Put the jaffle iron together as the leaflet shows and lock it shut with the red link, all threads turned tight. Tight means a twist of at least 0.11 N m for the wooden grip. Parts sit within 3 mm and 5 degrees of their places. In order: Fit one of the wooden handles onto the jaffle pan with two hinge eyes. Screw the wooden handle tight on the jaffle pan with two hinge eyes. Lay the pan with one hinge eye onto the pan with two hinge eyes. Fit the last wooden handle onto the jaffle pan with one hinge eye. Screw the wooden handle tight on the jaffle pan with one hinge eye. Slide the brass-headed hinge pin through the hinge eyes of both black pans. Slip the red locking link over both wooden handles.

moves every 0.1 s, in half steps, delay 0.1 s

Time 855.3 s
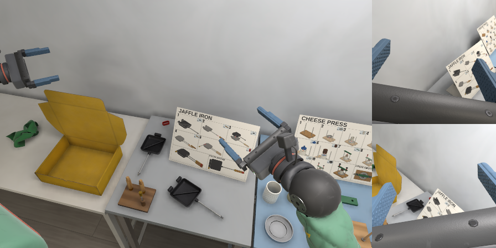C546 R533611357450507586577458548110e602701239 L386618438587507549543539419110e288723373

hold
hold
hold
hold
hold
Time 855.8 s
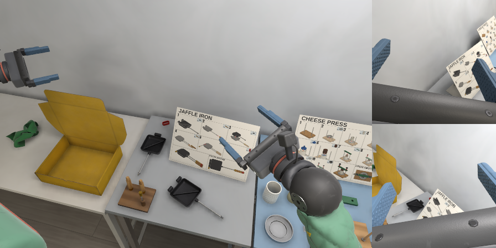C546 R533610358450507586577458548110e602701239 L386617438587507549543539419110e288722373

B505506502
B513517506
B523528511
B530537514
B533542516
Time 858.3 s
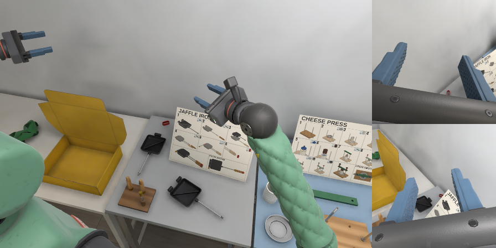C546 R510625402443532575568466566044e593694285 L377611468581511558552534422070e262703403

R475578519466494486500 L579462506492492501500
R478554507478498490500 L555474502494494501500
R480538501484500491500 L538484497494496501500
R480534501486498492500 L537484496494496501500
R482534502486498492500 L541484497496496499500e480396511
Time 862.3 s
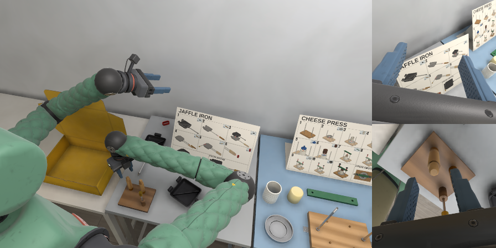C546 R430746410500600499574500567044e547704367 L479644444576541551552509415070e345695455

L502494494
hold
hold
hold
R501504496
R501512496
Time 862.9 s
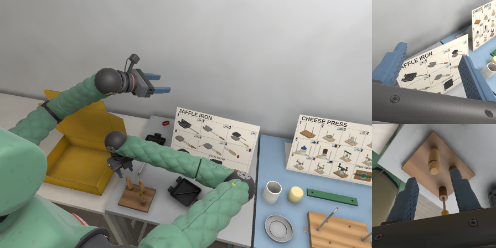C546 R430746410500600499574500567044e547704367 L479644444576541551552509415070e345694455

R502526494502500501500
R503538495
R502548497
R501554496
R501554496
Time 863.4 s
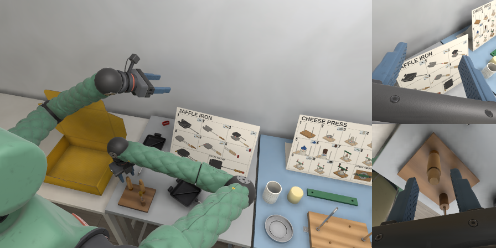C546 R431757410500600499574500567044e547709363 L479644444576541551552509415070e345694455

R501550496
R501540498
R501528498
R501516498
R502508497
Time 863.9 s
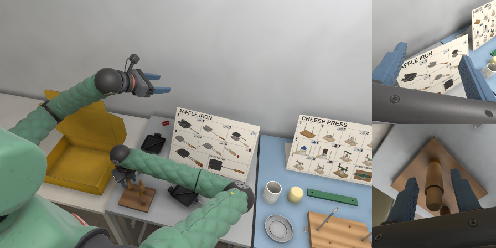C546 R431767410500600499574500567044e546713361 L479644444576541551552509415070e345694455

R501502496
hold
R500498497
hold
R501496498503500500460
R501496498503500500460
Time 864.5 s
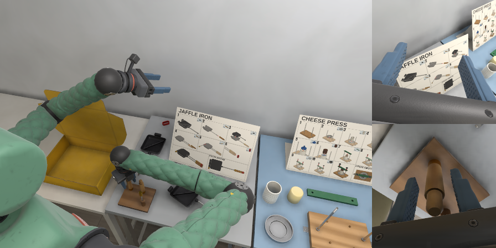C546 R431767409500600500574500567044e546713361 L479644444576541551552509415070e345694455

R501498498500500500460
R501498498500500500464
R500498497500500500500
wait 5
R502496497
R502490497
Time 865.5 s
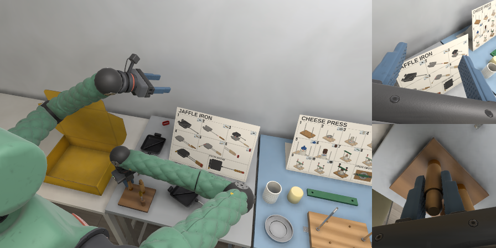C546 R431767410500600500574500567020e546713361 L479644444576541551552509415070e345694455

R501480498
R500462497
R502448497
R512438501502496501500
R528440505504490505500
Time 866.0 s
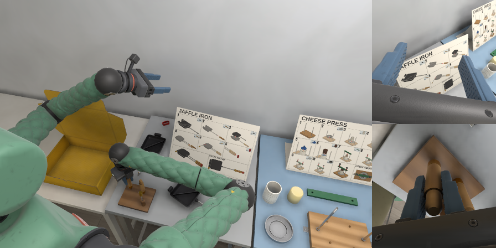C546 R431759410500600501574500567020e548709363 L479644444576541551552509415070e345694455

R552448512509482509500
R576460517512476511500 L503498495
R596468516516470511500 L509506491500502500500
R604472509518466513500 L516518487500506500500
R606472498520464514500 L527540479500510497500
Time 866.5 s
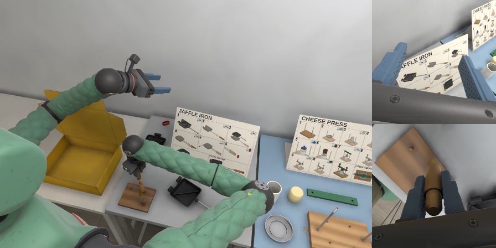C546 R449748413491599510559497581020e568698348 L480645443576541550551509415070e345696454

R605468490521464512500 L537560475501514496500e492550477
R605466478521464512500 L549580468501520496500
R601464470522464510500 L554586465502522494500
R598464461522466510500 L555592460502524494500
R597462455523468509500 L553596459502524497500e492558465
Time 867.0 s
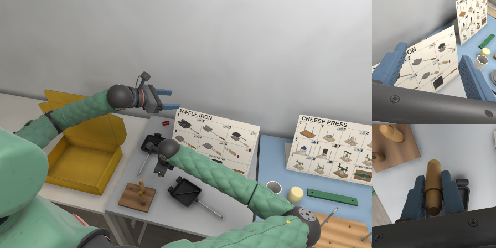C546 R476740409475594523530485594020e590687314 L492664436585538537538507408070e344711447

R591464449523468509500 L549594458504526498500e491544472
R589464445523468506500 L544594458506526499500e491540474
R589464442524470507500 L541600455506528502500e493534478
R586466440524472507500 L536596455507528505500e496520485
R585468437525472506500 L532600454507528507500e500510493
